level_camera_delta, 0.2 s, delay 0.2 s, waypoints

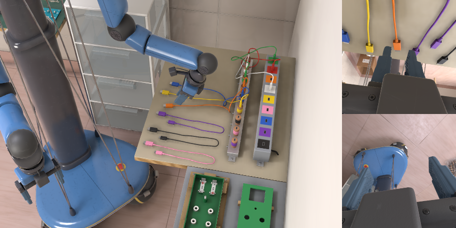R -406 1166 673, 0 100 0, -79 0 -62, 94. L -10 1323 1145, -43 90 10, -23 0 -97, 26. Base. Camera 1387, -3 78 63, 100 3 0

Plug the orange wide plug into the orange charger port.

R500500500 L493505503500500500497 B500500500
